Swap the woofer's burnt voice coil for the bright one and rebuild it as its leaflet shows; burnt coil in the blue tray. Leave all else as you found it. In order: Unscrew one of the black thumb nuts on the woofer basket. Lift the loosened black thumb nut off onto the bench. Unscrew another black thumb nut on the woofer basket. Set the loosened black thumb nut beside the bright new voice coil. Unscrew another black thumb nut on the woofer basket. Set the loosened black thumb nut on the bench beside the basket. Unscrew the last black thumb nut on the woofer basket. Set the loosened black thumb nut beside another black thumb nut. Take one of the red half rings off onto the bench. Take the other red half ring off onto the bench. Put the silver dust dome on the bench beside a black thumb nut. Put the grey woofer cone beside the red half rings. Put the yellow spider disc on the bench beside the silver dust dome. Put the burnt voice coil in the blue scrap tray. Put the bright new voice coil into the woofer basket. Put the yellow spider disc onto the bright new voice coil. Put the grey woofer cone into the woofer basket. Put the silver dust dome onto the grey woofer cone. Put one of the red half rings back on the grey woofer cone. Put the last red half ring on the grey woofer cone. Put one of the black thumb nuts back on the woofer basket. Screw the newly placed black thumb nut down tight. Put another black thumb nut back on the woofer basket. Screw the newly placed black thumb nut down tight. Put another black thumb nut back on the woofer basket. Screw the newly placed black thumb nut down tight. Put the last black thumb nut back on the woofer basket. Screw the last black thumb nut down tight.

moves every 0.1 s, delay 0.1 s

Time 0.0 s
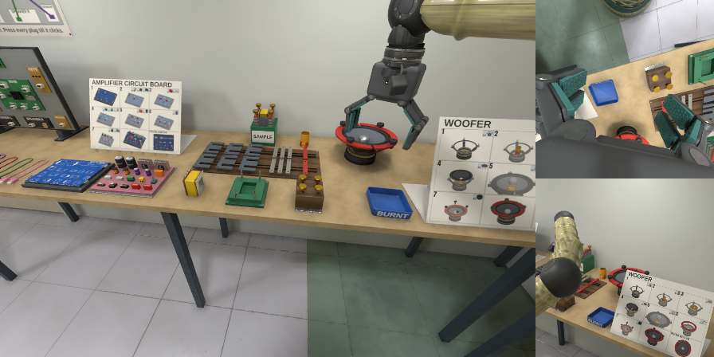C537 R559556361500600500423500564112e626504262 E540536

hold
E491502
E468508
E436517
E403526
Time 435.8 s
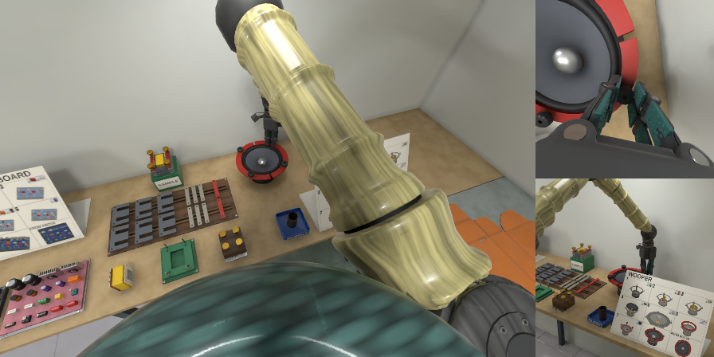C552 R502679442500600500524500597023e491534360 E481552

R499499499500496500514
R499499499500480500500
R501499500500463500500
R501500500500452500500
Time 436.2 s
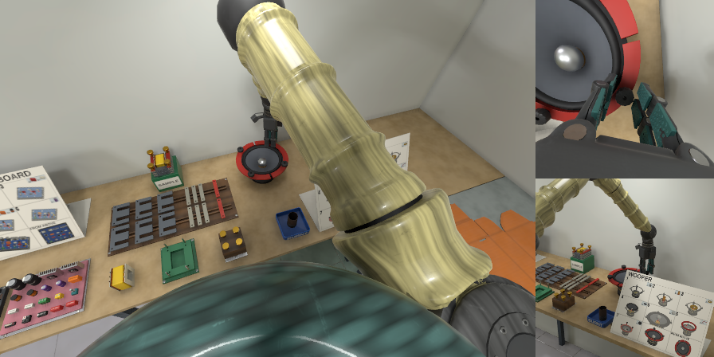C552 R502678442500600500511500599037e493533360 E481552

R501500500500447499500
R500499500500446500500
R499499499500446500500
R500500500500445500500
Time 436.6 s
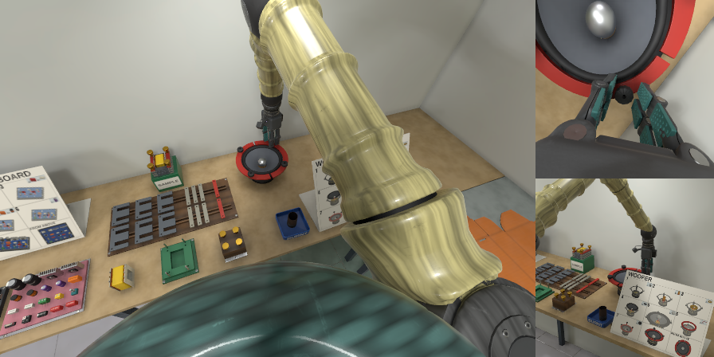C552 R502679442500600500439500579037e504529364 E481552

R501500500500445500500
R501500500500446500500
R500499499500446500500
R500499500500446500500
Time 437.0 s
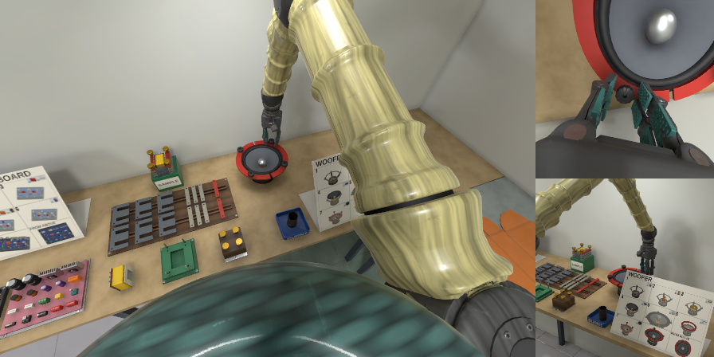C552 R502679442500600500400500507037e517527368 E481552

R500499500500446500500
R500500500500446500500
R500500500500446500500
R500500500500446500500
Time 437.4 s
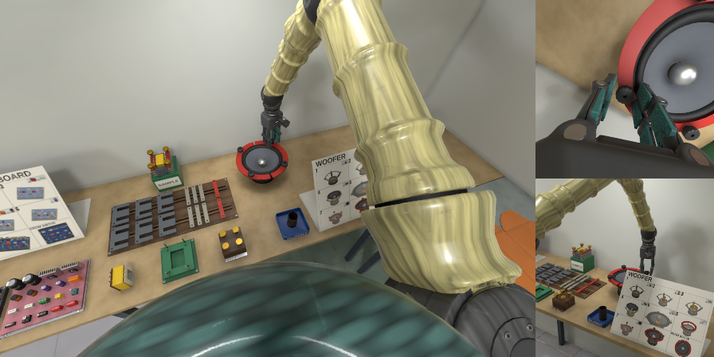C552 R502679442500600500436500423037e533528372 E481552

R500499499500446500500
R500500499500446500500
R500500499500447500500
R500500500500453500500
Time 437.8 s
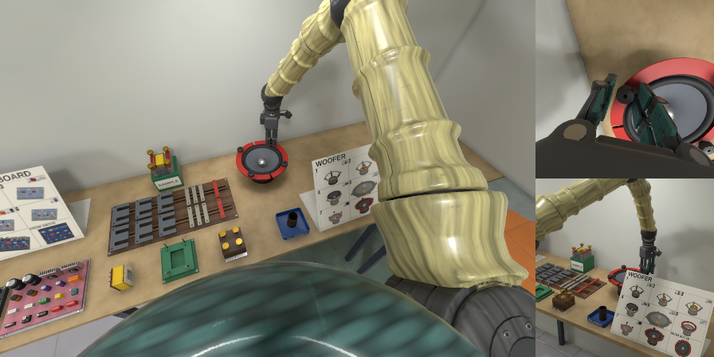C552 R502678442500600500503500400037e543531374 E481552

R500500500500465500482
R500500500500497500500
R499499499500528500500
R499499499500546500500
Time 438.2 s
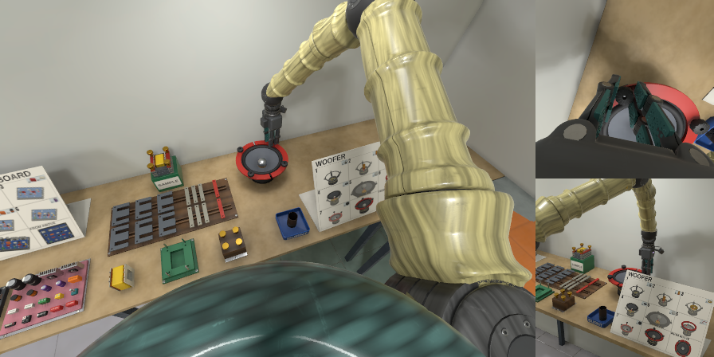C552 R502679442500600500546500411024e549533374 E481552

R499499500500553500500
R499499500500554500494
R499499500500554500500
R499499500500555500500
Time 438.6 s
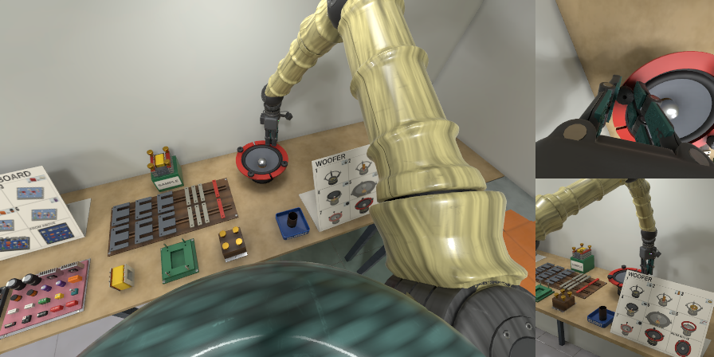C552 R502679442499600500473500404023e538529373 E481552

R499499500500554499500
R499498501500549499500
R499498501500544500500
R499498501501538500500
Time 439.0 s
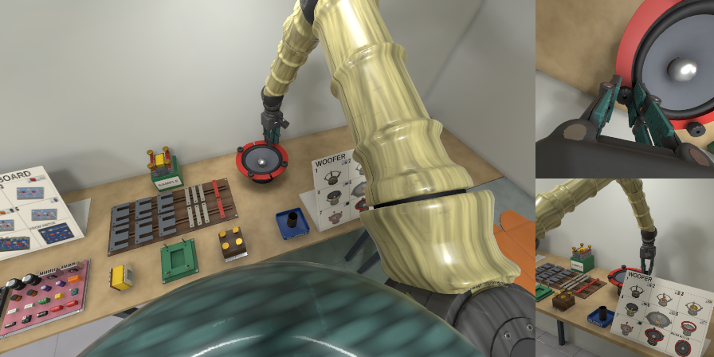C552 R502679442500600499412500453023e526527370 E481552

R499498501501533500500
R499498501500531500500
R499498501500530500500
R499498501501530499500
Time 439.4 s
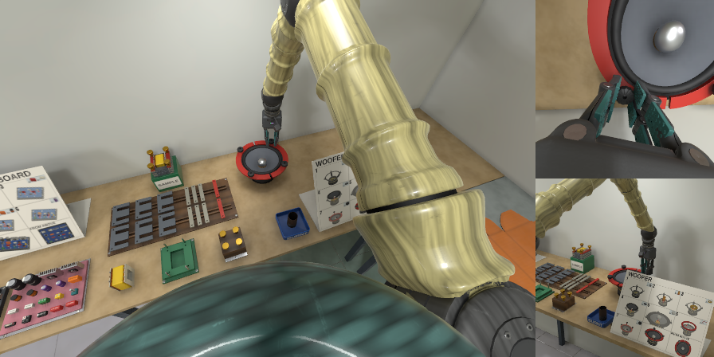C552 R502679442500600499400500505023e517527368 E481552

R499498501501530499500
R499498501500530500500
R499498500500530500500
R499498500501530500500
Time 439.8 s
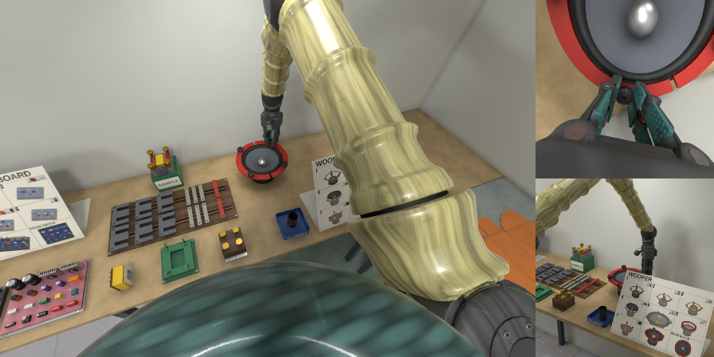C552 R502679442500600499413500549023e510528366 E481552

R499498500501531499500
R499498500500530499500
R499498500500530500500
R500498500500531500500
